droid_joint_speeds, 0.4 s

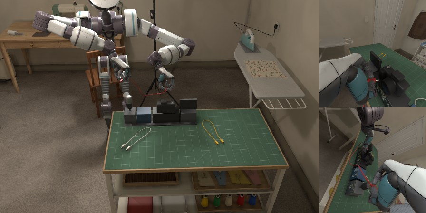R joints 142 26 -119 126 -133 49 -127, 624 84 269, 42 -16 -89, 46 89 6, 0, tips 24 44 133, 28 71 136, 9 56 78. L joints 50 66 -32 129 23 -92 127, 663 393 186, 52 -19 -83, -33 -94 1, 0, tips 23 -44 133, 27 -70 136, 9 -56 78. Torso joints 469. Base. Camera 2433 130 1319, -81 10 -58, 13 99 -1

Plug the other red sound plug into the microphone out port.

[-0.12, 0.01, -0.14, -0.15, -0.11, -0.61, -0.49, 1.00, 0.000, 0.000, 0.000, 0.000, 0.000, 0.000, 0.000, 0.000, 0.000, -0.03, -0.35, -0.18, -0.20, -0.41, -0.46, 0.40, 1.00, 0.000, 0.000, 0.000, 0.000, 0.000, 0.000, 0.000, 0.000, 0.000, 0.001, 0.000, 0.000, 0.000]
